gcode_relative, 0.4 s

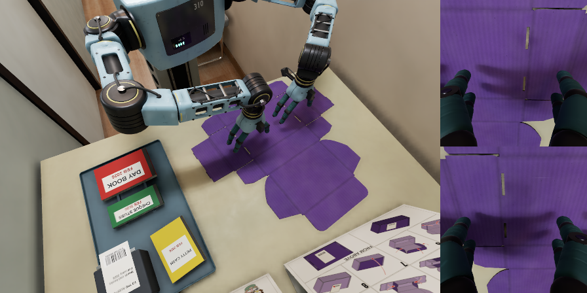R 450 -18 55, 0 0 -100, 5 100 0, 112, tips 19 -66 131, 19 66 131, -19 66 131, -19 -66 131. L 461 182 56, 0 0 -100, 6 100 0, 112, tips 19 66 131, 19 -66 131, -19 -66 131, -19 65 132. Base. Camera 716 -313 706, -40 26 -88, 60 80 -3

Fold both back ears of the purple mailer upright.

T1 G91 G1 X5.2 Y-5.6 Z-2.0 A1.2 B-0.3 C0.0 S92.0
T1 M100 (thumb) 0.1 11.7 -0.1
T1 M100 (index) 0.0 -11.7 -0.7
T1 M100 (middle) 0.0 -11.3 0.3
T1 M100 (ring) 0.0 11.5 -0.2
T2 G91 G1 X5.5 Y5.4 Z-2.1 A-1.0 B0.3 C0.0 S92.2
T2 M100 (thumb) 0.0 -11.6 -0.1
T2 M100 (index) 0.0 12.0 0.0
T2 M100 (middle) 0.0 12.1 0.0
T2 M100 (ring) 0.0 -11.4 -0.8
